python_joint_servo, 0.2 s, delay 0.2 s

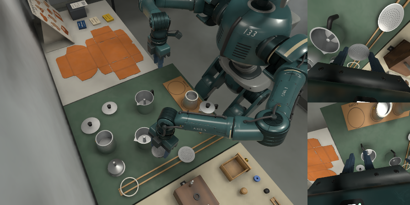R joints 89 39 -75 113 -85 104 -105, 399 -132 1023, 0 0 -100, 0 100 0, 26. L joints 91 31 -105 79 85 -72 65, 569 176 880, 15 4 -99, -26 97 0, 62. Torso joints 383. Base. Camera 750 447 1674, -28 -50 -82, -87 49 0
right.servo_j([1.553, 0.674, -1.307, 1.972, -1.481, 1.811, -1.836])
right.gripper.move(0.026)
left.servo_j([1.589, 0.535, -1.837, 1.381, 1.487, -1.251, 1.140])
left.gripper.move(0.062)
torso.move(0.383)
base.move(0.000, 0.000, 0.000)

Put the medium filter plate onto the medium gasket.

right.servo_j([1.554, 0.673, -1.306, 1.973, -1.480, 1.812, -1.835])
left.servo_j([1.659, 0.586, -1.842, 1.821, 1.456, -1.265, 1.120])
left.gripper.move(0.056)
